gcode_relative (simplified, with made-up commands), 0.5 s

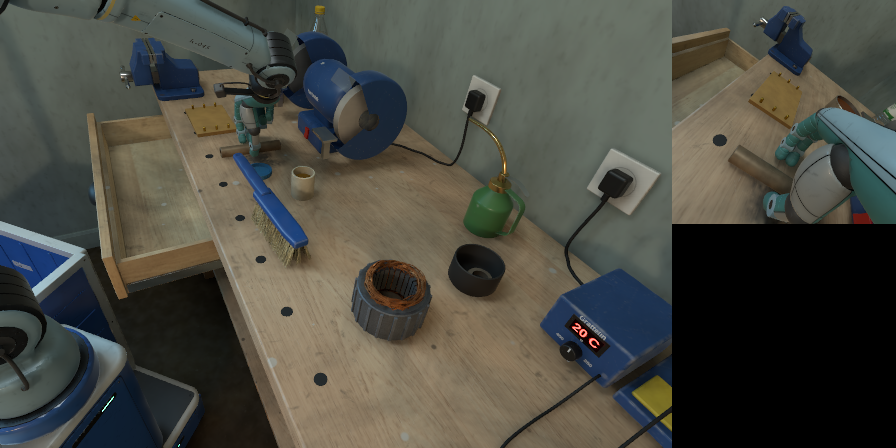R 410 550 904, 0 0 -100, -68 73 0, 45, tips 18 25 148, 28 88 149, 8 88 149, -11 48 78, -26 47 70. Camera 815 -197 1378, -18 75 -64, 95 30 9

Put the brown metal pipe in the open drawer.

G91 G1 X0.1 Y0.1 Z-2.2 A0.0 B0.0 C0.0 S35.7
M100 (thumb) -0.4 -0.1 0.7
M100 (index) 0.3 -4.4 -0.1
M100 (middle) 0.0 -4.6 0.2
M100 (ring) 0.1 0.0 -0.1
M100 (little) 0.0 0.0 0.8
